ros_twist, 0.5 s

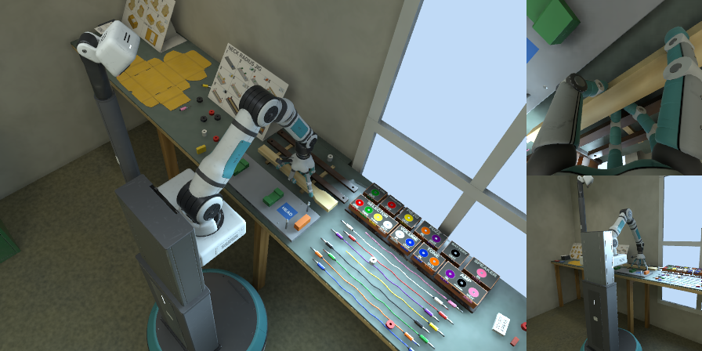R 573 5 46, 0 0 -100, 100 -1 0, 35, tips 0 -29 146, 99 -32 139, 11 21 145, -11 21 145, -100 -32 140. Base. Camera -333 -663 1446, 44 44 -78, 73 -68 3

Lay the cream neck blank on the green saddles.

twist: {linear: {x: -0.074, y: 0.031, z: 0.166}, angular: {x: 0.00, y: 0.00, z: 0.00}}
gripper: {position: 0.020}
thumb: {thumb_x: 0.000, thumb_y: 0.000, thumb_z: 0.000}
index: {index_x: -0.013, index_y: 0.004, index_z: 0.007}
middle: {middle_x: 0.002, middle_y: -0.001, middle_z: 0.000}
ring: {ring_x: -0.002, ring_y: -0.002, ring_z: 0.000}
little: {little_x: -0.002, little_y: -0.001, little_z: -0.003}
cmd_vel: {linear: {x: 0.000, y: 0.000}, angular: {z: 0.000}}
